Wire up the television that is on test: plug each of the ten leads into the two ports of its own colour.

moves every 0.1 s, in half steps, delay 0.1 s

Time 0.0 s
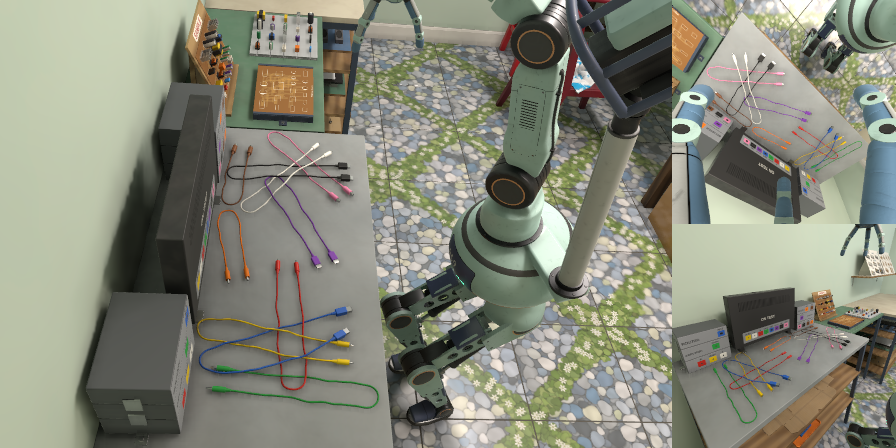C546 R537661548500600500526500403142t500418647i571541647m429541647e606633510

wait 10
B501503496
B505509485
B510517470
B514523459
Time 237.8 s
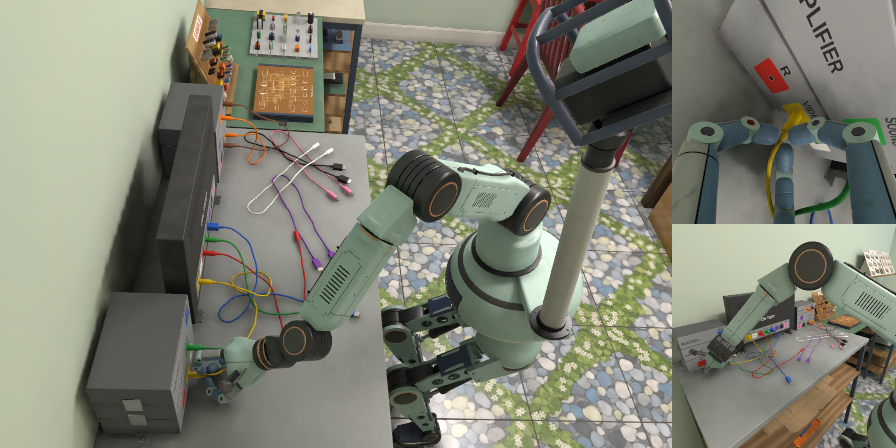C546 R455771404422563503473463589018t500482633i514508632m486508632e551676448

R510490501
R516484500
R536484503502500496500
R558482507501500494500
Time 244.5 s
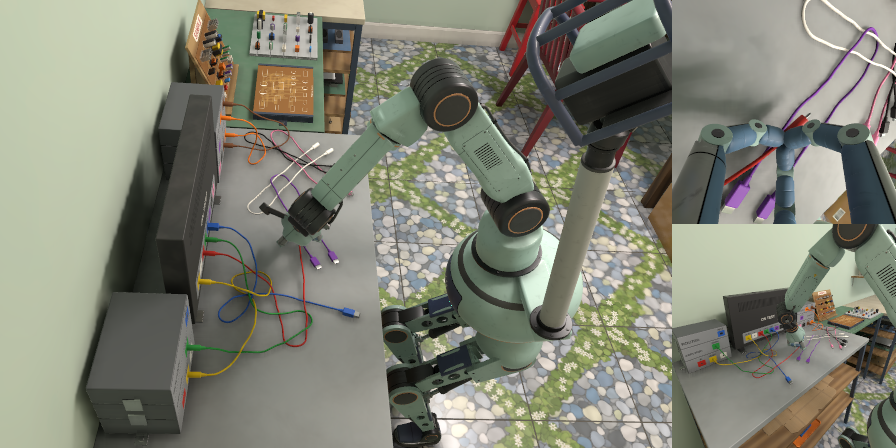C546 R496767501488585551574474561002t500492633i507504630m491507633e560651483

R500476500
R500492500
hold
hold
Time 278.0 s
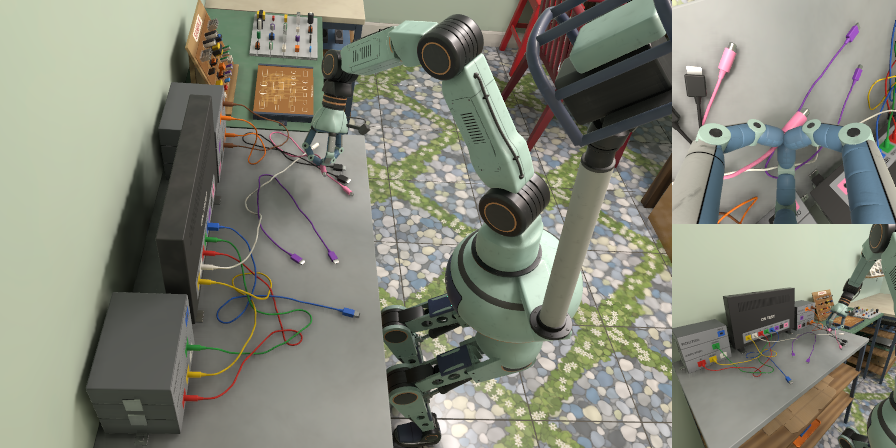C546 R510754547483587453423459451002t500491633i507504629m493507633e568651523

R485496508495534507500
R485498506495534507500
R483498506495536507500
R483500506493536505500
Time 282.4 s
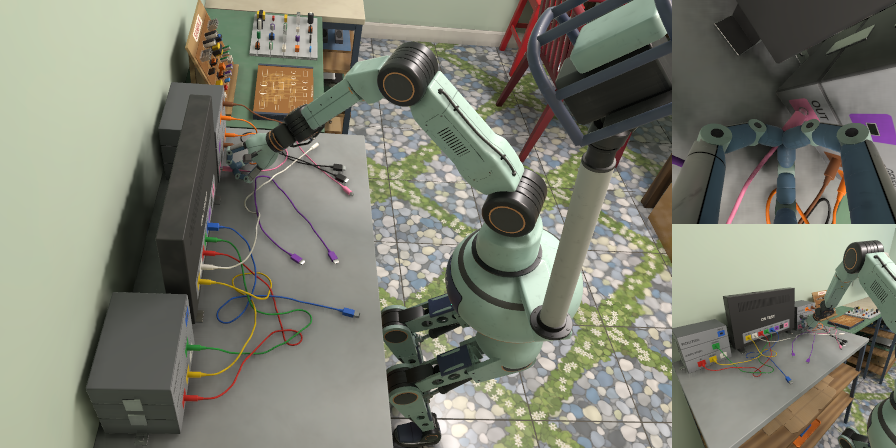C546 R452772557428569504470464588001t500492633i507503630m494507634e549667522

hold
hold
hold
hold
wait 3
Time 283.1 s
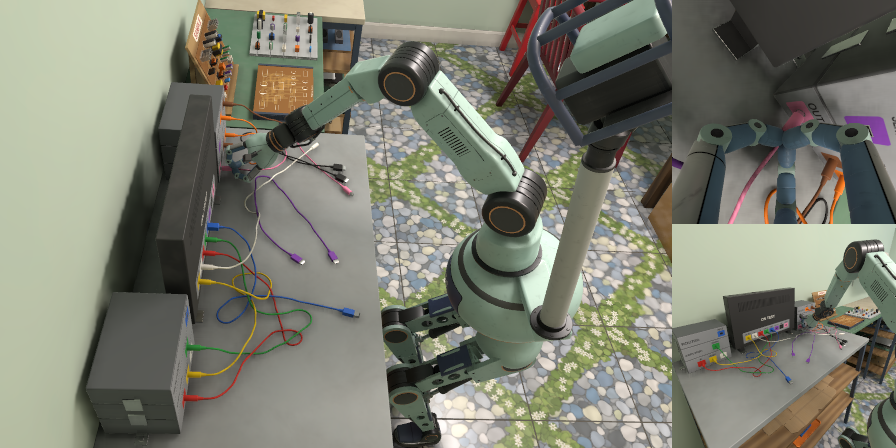C546 R452771557427569504470463588001t500492633i507503630m494507634e549667521

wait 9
R490500497499498508500t500511492i492496494m515488487
R486500496500498514500t500514489i488494490m518486482
R482498498500500512500t500515489m519486481
R476498497501500510500
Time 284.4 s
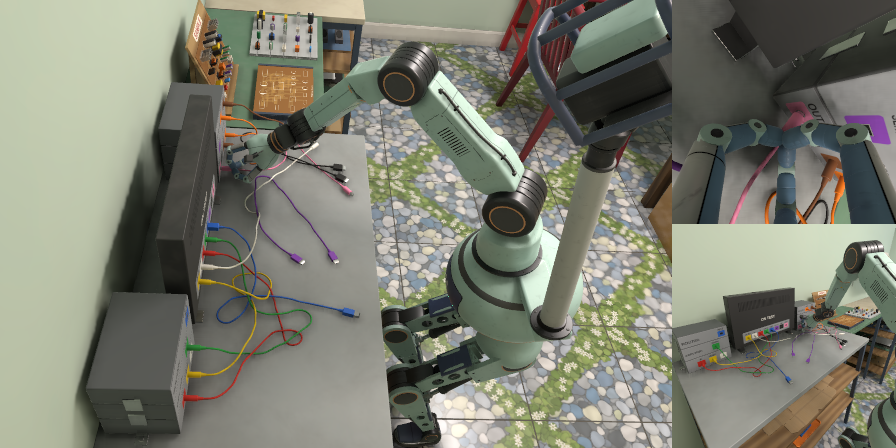C546 R452771557424564504472462588000t500492633i506503630m494507634e548668522

R470498496
R474500497
R472498496
hold
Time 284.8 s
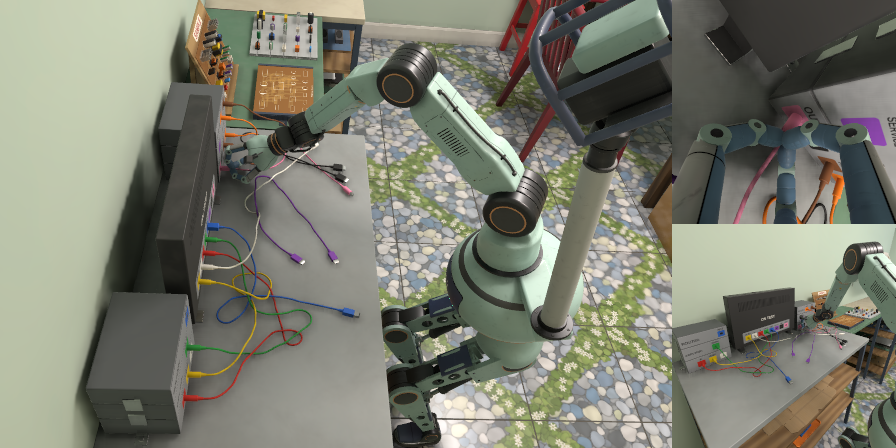C546 R450771557422562505474461588001t500491633i506503629m493507634e548669522

hold
R486498496t500512492i492496494m516488486
R498498498t500510494i495498496m513490489
R502500496t500508496i497499498m511491492
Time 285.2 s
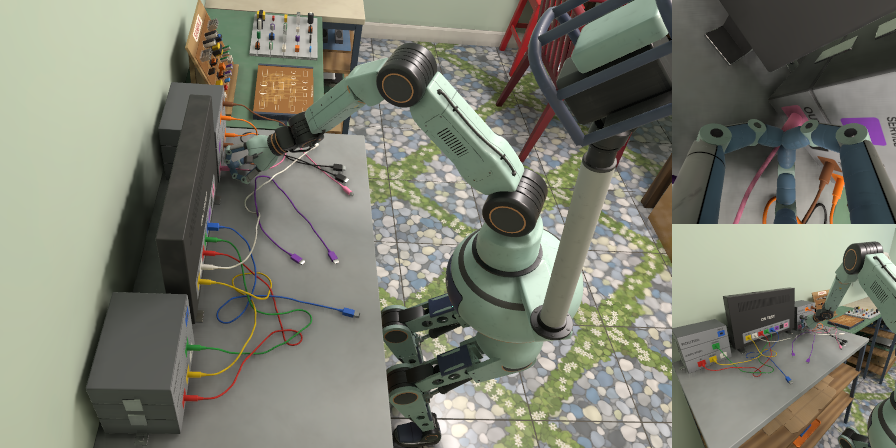C546 R450771557422562504474461588001t500492633i506503630m493507634e548668522

R504500497t500507496m510491493
R504500499t500502497i500500499m505494494
R506500499t500495498i505503501m497499496
Rt500489499i509506502m491502497
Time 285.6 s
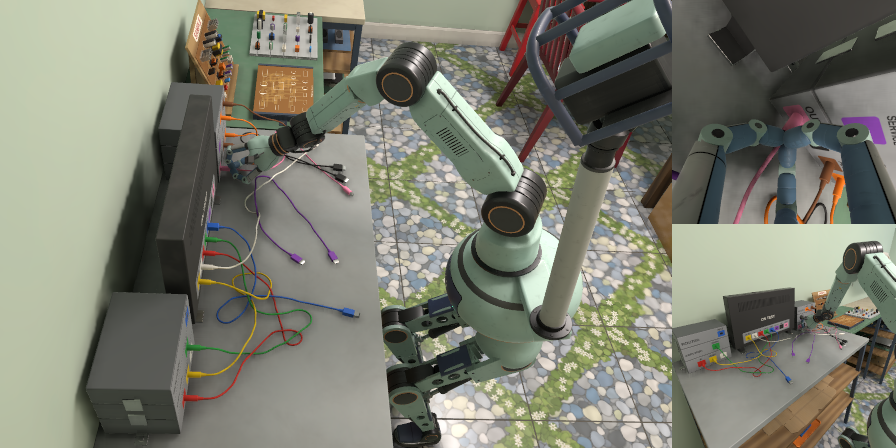C546 R451771557421562504474460588002t500491632i508504630m494508634e548668522

R508498499t500489501m490502499
R508496499t500492501i506504502m489503500
R508496501t500497500m495501501
R508490501
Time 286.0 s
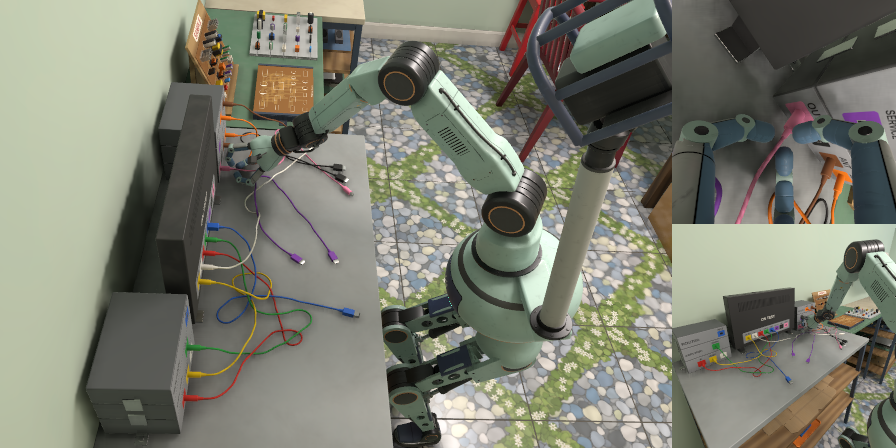C546 R453770556421562504474461588023t500481633i516509632m483510632e549667522

R514484500500498500500t500495500i505503500m496502500
R538484501504494497500t500486502i515509505m486508505
R560484504509488493500t500483508i519511511m482511511
R576480504513480494500t500484510
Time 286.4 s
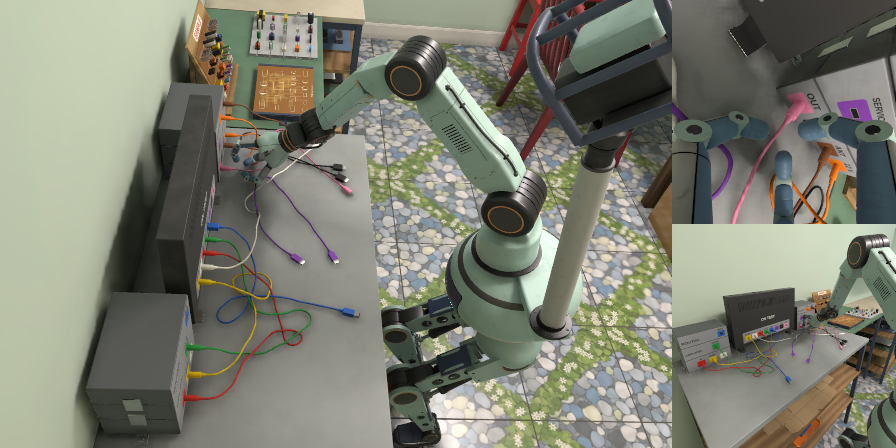C546 R461767557423563503469458585047t500469635i527516637m472515637e554662522

R584476507517472494500m492505506
R578476508519470494500t500496503
R565478508519470494500i501500500
R557480509519468496500
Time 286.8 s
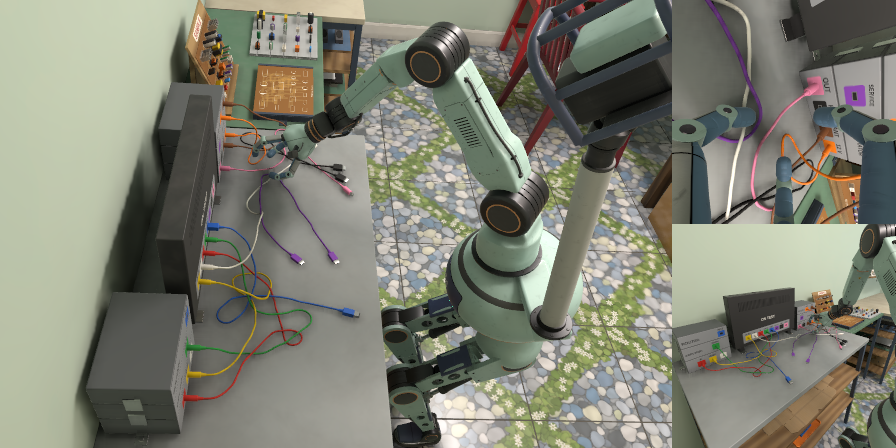C546 R478762558425566496450448570065t500461643i535521643m465520643e563654522

R553482509519466496500t500498500
R547482510519466496500
R541484509517468496500
R539486509517468496500
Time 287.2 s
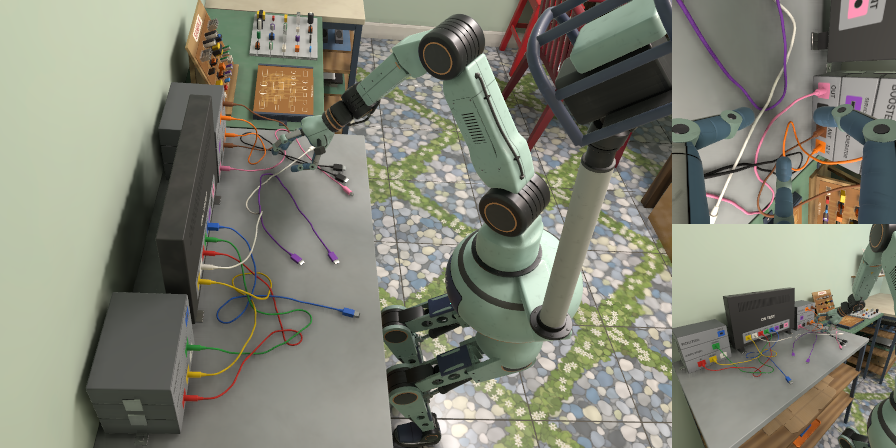C546 R489758560429569487434441547066t500459643i535520643m465520643e569651523

R537486509516466498500
R533488510516466498500
R531490510517466496500
R531490508515466496500
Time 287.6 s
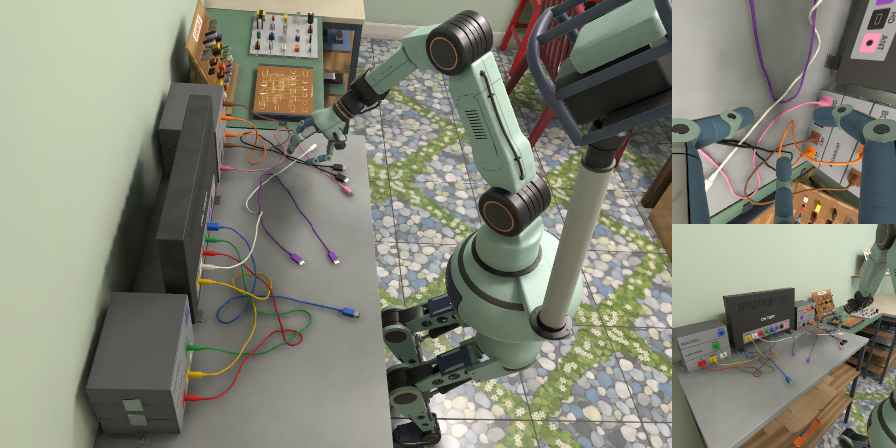C546 R497756562435573479424438521066t500459643i536520643m465520643e572649525

R529490508515468496500
R527492509515466496500
R525492509515466496500
R525494509513466496500
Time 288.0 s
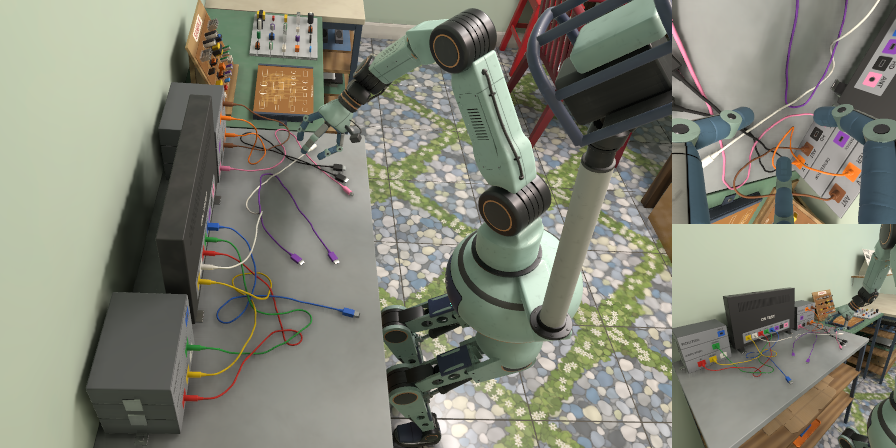C546 R503754564443577472421439493066t500459643i536520643m465520643e574649526

R525494507513466494500
R523496507513466494500
R523496507513466494500
R523498509513466494500
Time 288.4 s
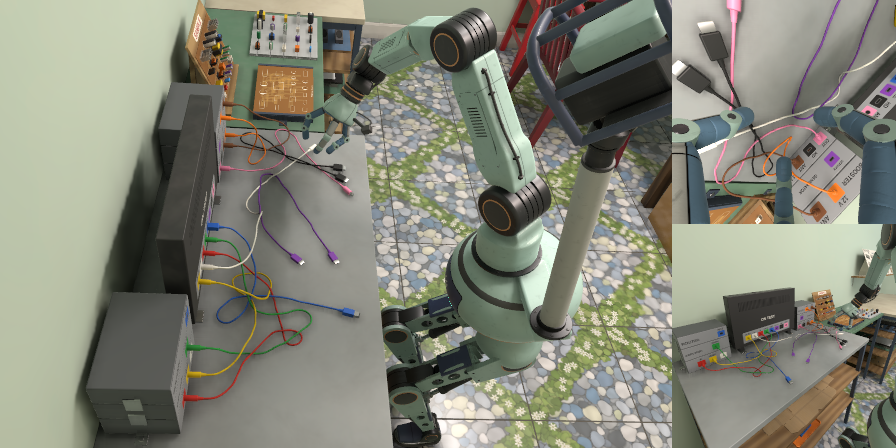C546 R509753565455583466424445467066t500459643i536520643m465520643e574649528

R521498509511466493500
R519498506509466491500
R521498507509466489500
R519500506509466489500
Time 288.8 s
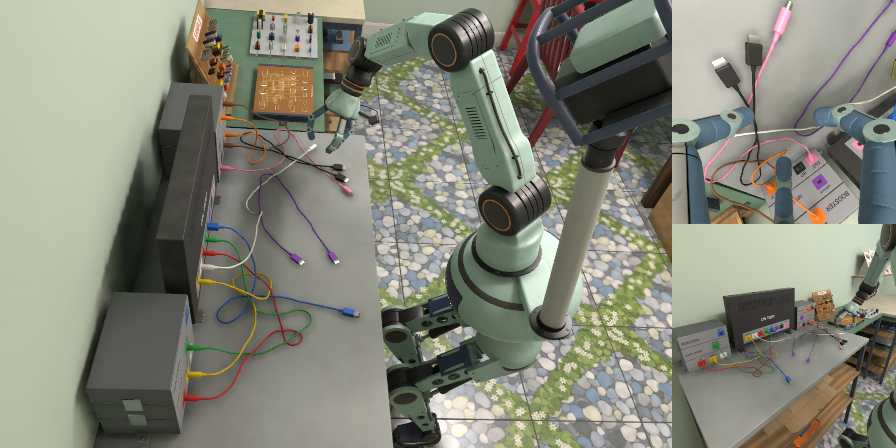C546 R515753567470588463432453443066t500459643i536520643m465520643e573651529

R519502506509466491500
R519504506509466489500
R519504506507464489500
R517504506506464487500
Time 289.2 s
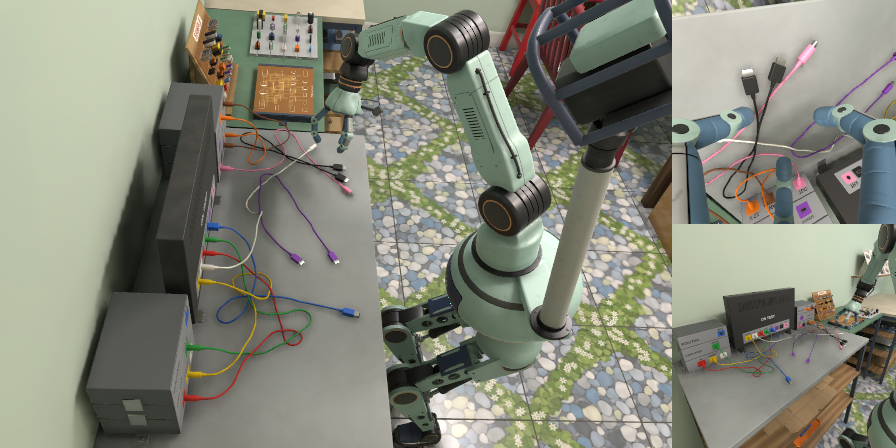C546 R520753568486592463447462424066t500459643i536520643m465520643e571653530

R515504506506466487500
R515506506506468487500
R517508506504466484500
R516510504502466484500
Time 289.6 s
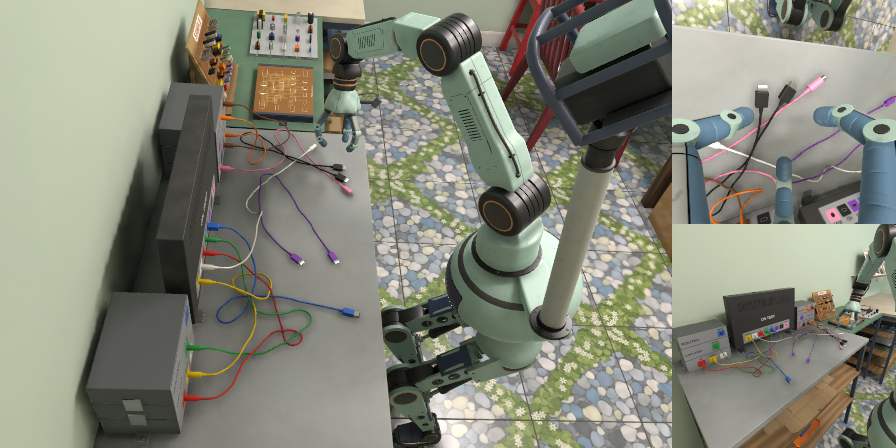C546 R524755570506594466465470411066t500459643i536520643m465520643e567655531

R516512504502466484500
R514514504502466482500
R514516504503468480500
R512520503501468480500
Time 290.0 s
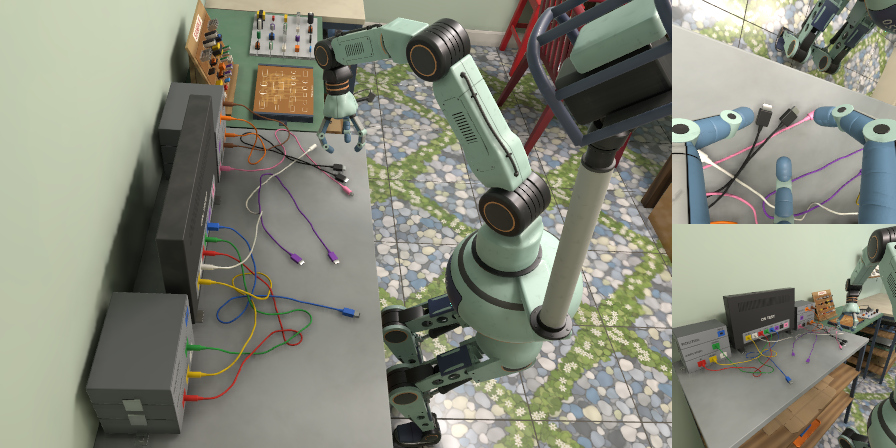C546 R528758571526592472485475404066t500459643i536520643m465520643e563660532

R510522503498468482500
R506526503498470482500
R504528502499472480500
R502518500498482488500
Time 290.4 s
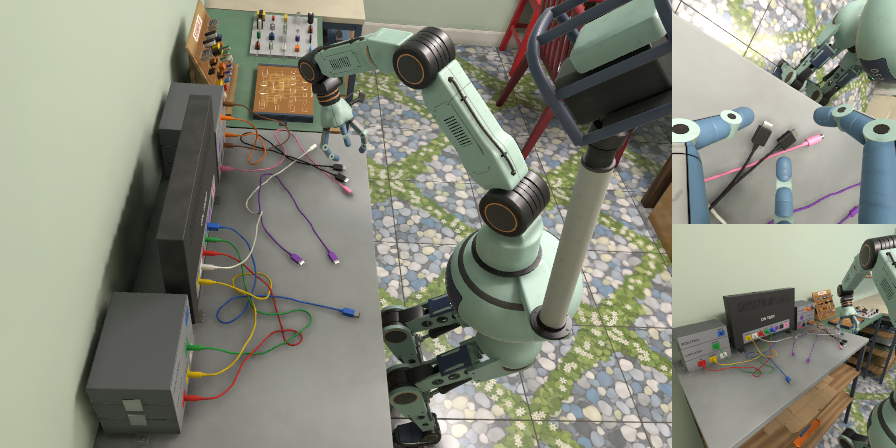C546 R530763572545587479504475403066t500459643i536520643m465520643e556667533

hold
hold
hold
R508520499
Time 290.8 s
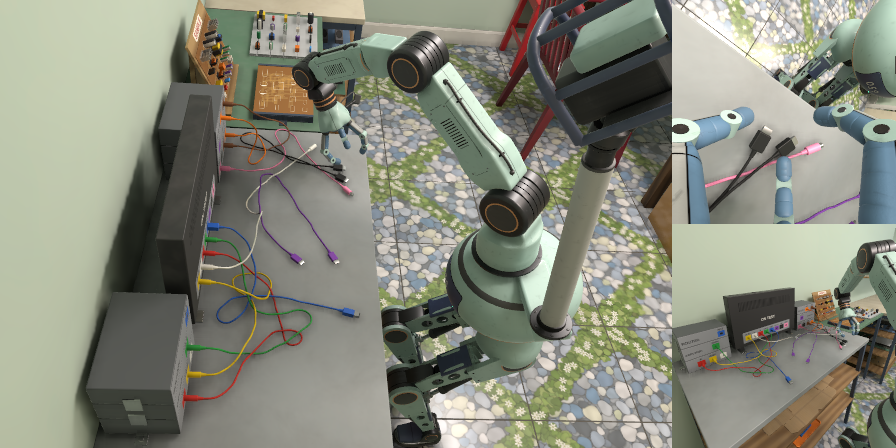C546 R530764572547586480506474404066t500459643i536520643m465520643e555667533

R516540498
R514544500
R504534502
R500520514
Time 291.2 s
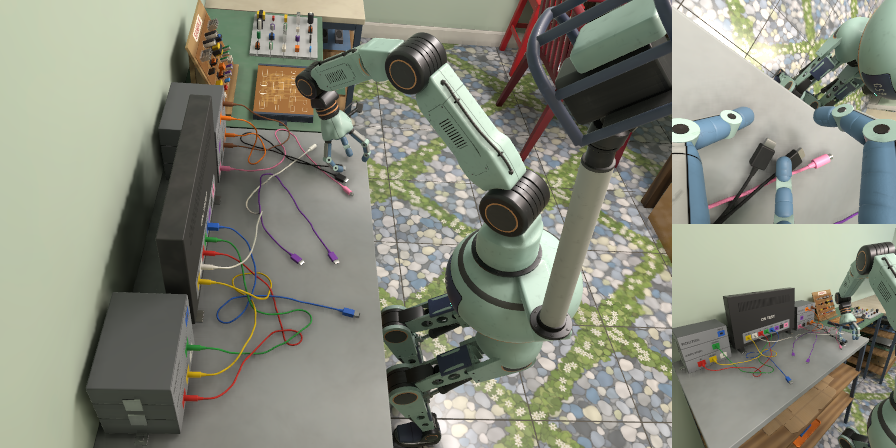C546 R533772572547586479506474404066t500459643i536520643m465520643e554670535

R497506526
R495500536
R495500542
R490500543
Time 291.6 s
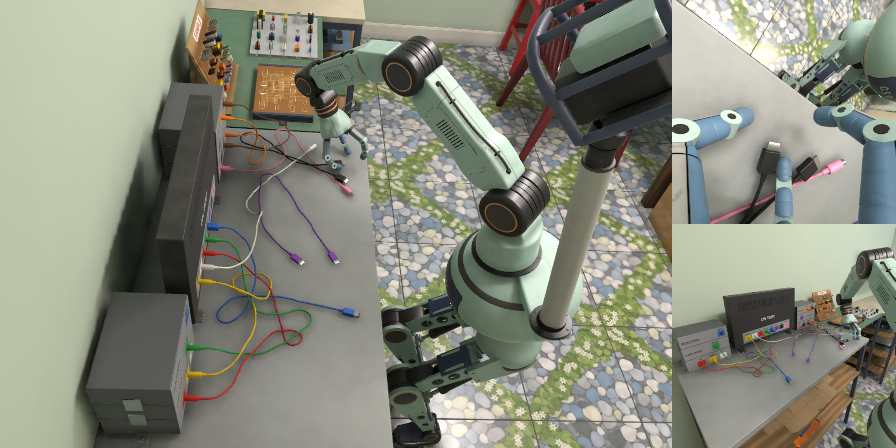C546 R531773581547586479506474404066t500459643i536520643m465520643e553674539

R489498537
R496486516
R506472487
R515474447
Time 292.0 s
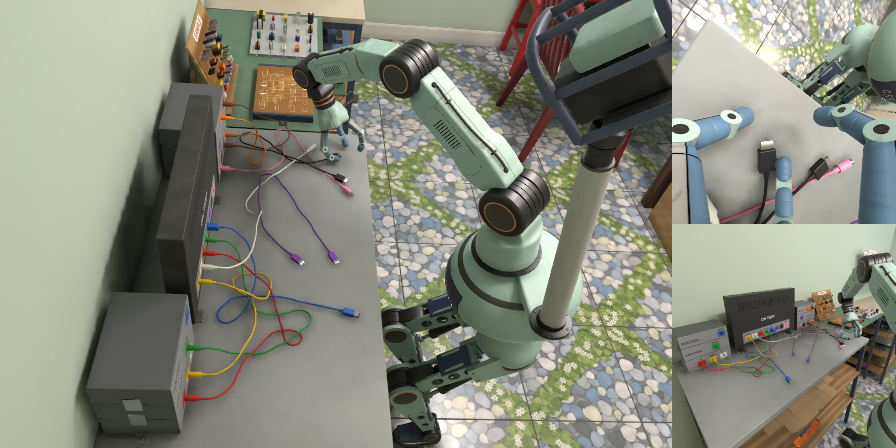C546 R531770583547586479506474404066t500459643i536520643m465520643e554675541

R519486416
R518496406
R517502411500500498500
R512512437
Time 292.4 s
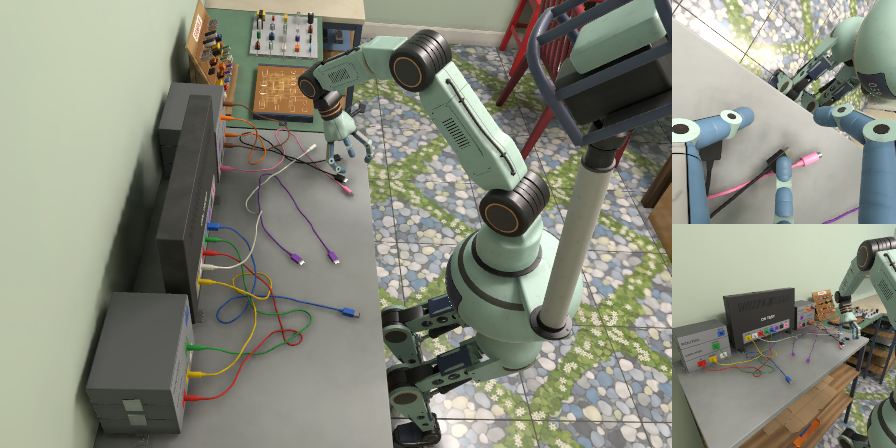C546 R535768564547586480506474403066t500459643i536520643m465520643e556663529

R504518468
R502520488
R502518500
R504510515
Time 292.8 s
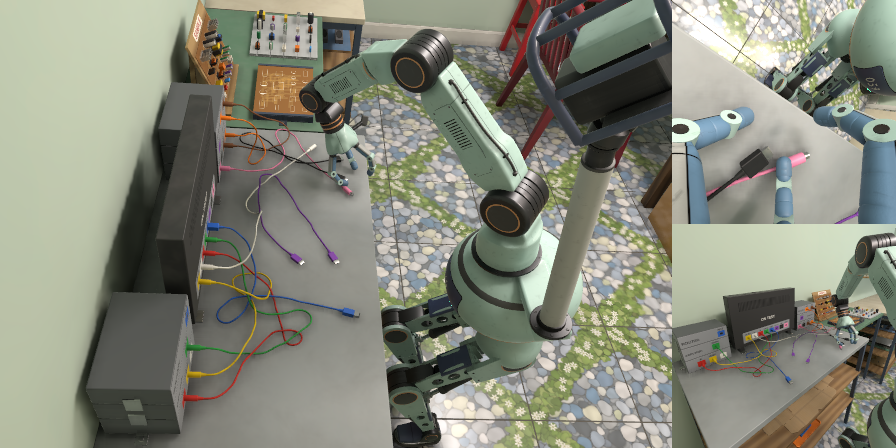C546 R536772560548586480506474404066t500459643i536520643m465520643e556664528

R509504527
R511502538
R509498537
R504484519
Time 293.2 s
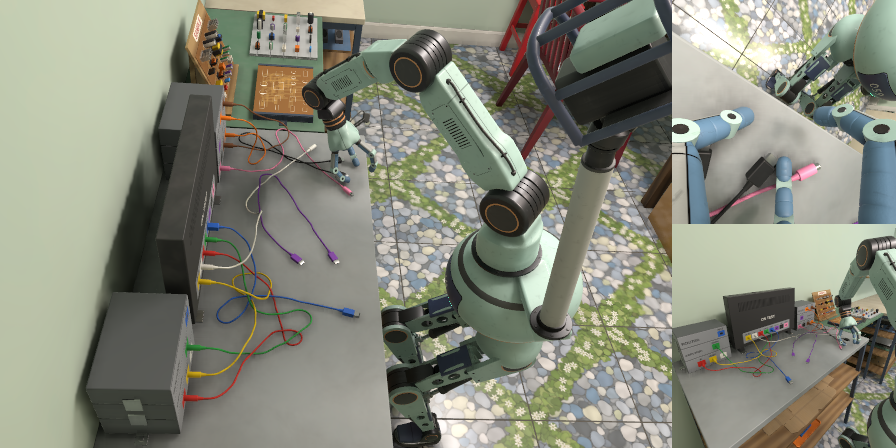C546 R538773567548586480506474404066t500459643i536520643m465520643e556666532

R496470501t500503497i495497493m505497493
R484472496500498500500t500509493i489494489m510494489
R476484499500496500500t500513490m510494490
R474494501500496500500i491495495m509495495
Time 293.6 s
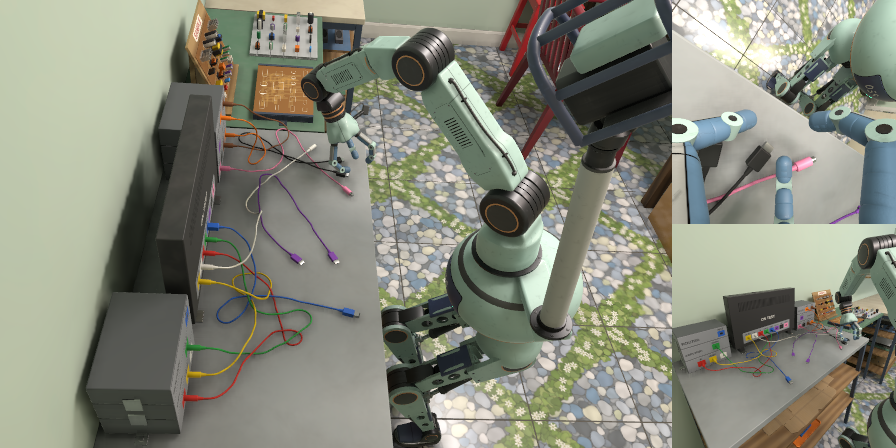C546 R535767567548586480507474404047t500467637i527515634m473515634e556664531

R474498501500496500500i492495499m508495499
R474500501500496498500t500502499i496497500m505497500
R474502501500496498500t500502500i496497500m505497500
R473502503500496500500t500505500i496498500m504498500
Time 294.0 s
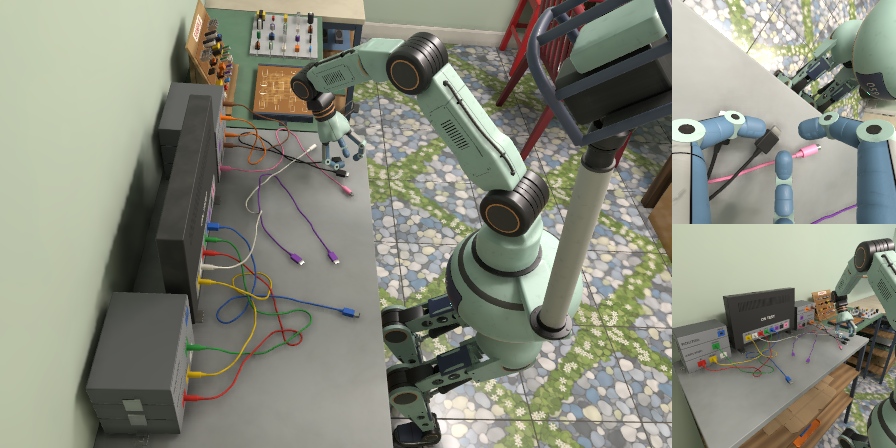C546 R529767567549585482510474404033t500473633i520511633m480511633e553667531

R473500503t500507500
R473500503500496500500
R474502501t500504500
R474500501498496500500t500500499i497498499m503498499
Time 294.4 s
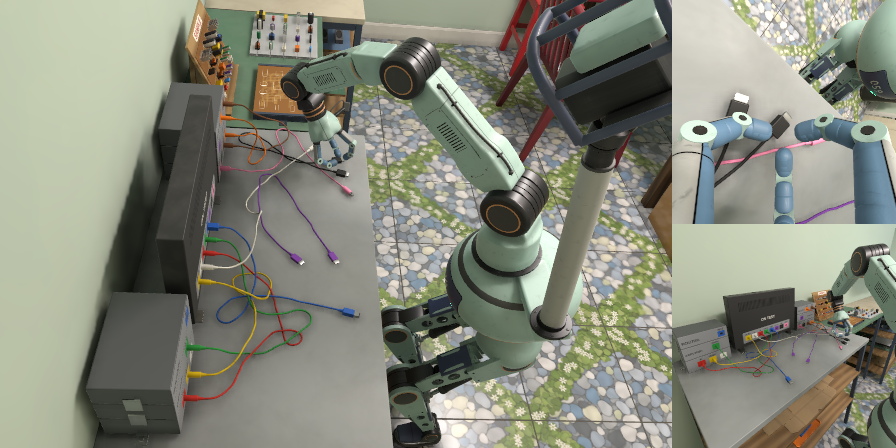C546 R523767567550585483512474404024t500479633i517510633m483510633e551671531

R473500503500496500500t500502498i494497497m506497497
R473502503500496500500t500501500i499500500m500500499
R476500501500496500500i501501500m498501500
R486500500
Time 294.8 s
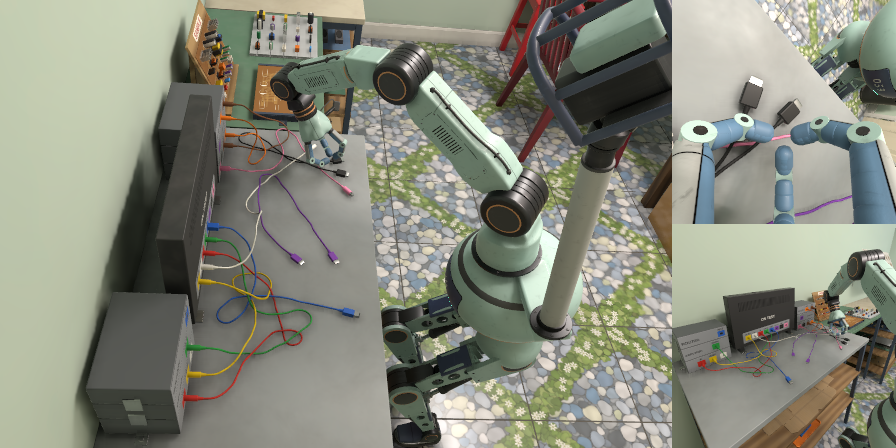C546 R517767568550585485515474405020t500481632i514509632m485509632e548675532

Ri502501501
R500500500
hold
R502502498500498500500t500504499i497498500m503498500
R511510495500484500500t500503499i497498499m502499499
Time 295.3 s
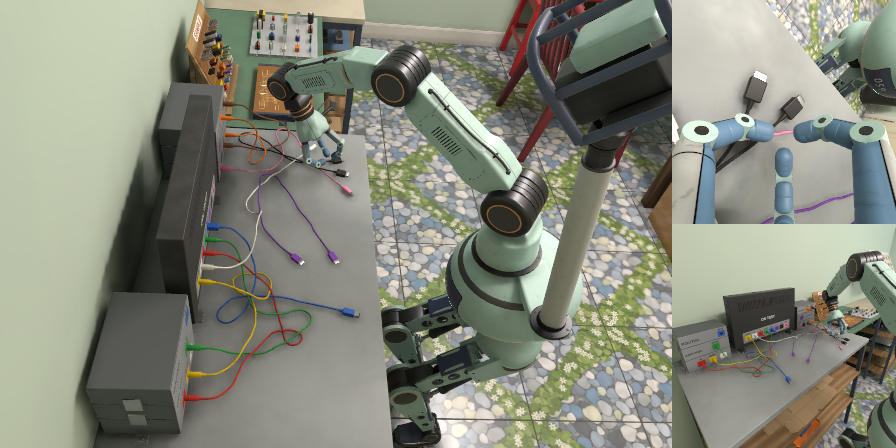C546 R517768568550585485516474405021t500481633i516509633m484509632e547675531

R521520493500470500500t500503500i498498500m503498500
R525526491500464500500t500501499i498499498m502499499
R523526491500466500500t500499500i500500501m499500500
R515526494500478500500t500501499i497498499m502499499
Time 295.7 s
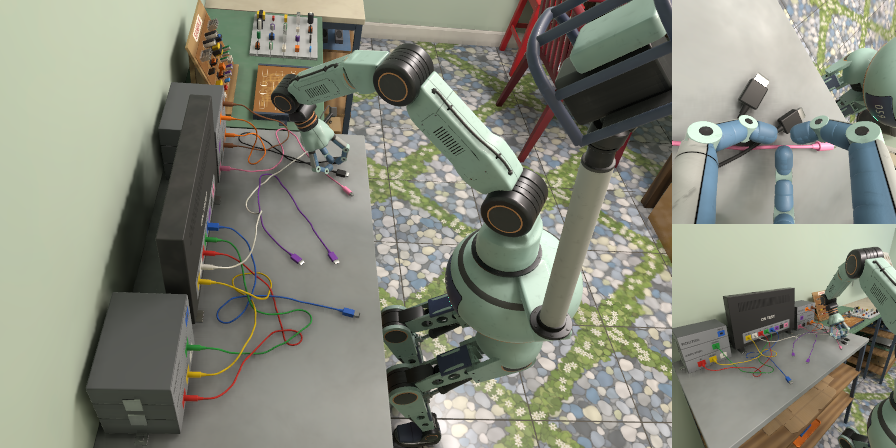C546 R522773566553585497538473412016t500484632i513508632m486508632e548672527

R506524497t500503499i496497498m503498498
R502520500m504498498
R502514500t500500501i500501500m500500501
Ri503502502
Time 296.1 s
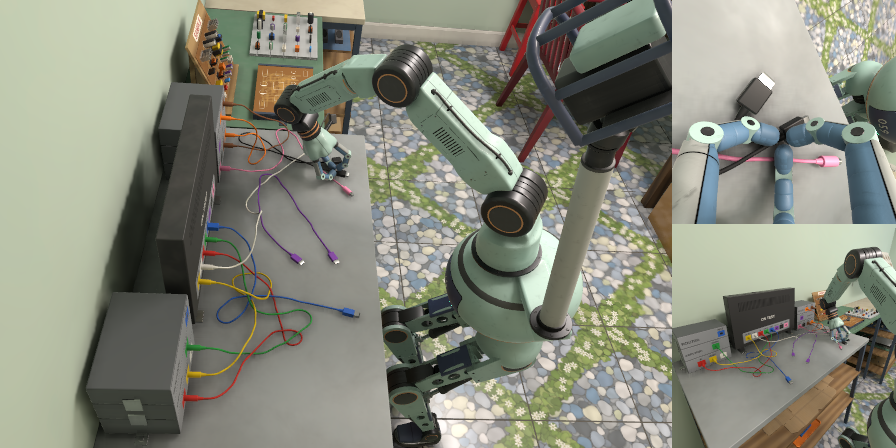C546 R523777566553585499542473413009t500486631i510505630m489506630e547673527

Rt500498502m497502503
R500502500m497502503
Rt500498501m497502503
Rm496502503
